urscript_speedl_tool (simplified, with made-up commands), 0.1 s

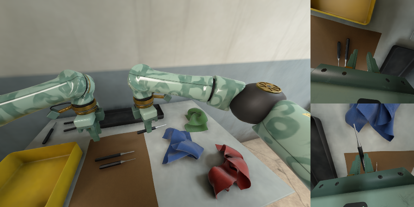R -30 311 312, 7 100 2, 42 -1 -91, 12. L -231 322 286, 0 100 0, -25 0 97, 27. Base. Head 0 32. Camera 1245, 0 52 85, 100 0 0

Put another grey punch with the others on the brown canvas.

right: speedl(in_tool([-0.143, 0.026, 0.012, 0.00, 0.05, 0.17]), a=5)
right: rq_move(235)
left: speedl(in_tool([0.123, 0.149, -0.066, -0.04, 0.02, -0.08]), a=5)
left: rq_move(188)
set_base([0.000, 0.000, 0.00])
set_head([0.00, 0.00])
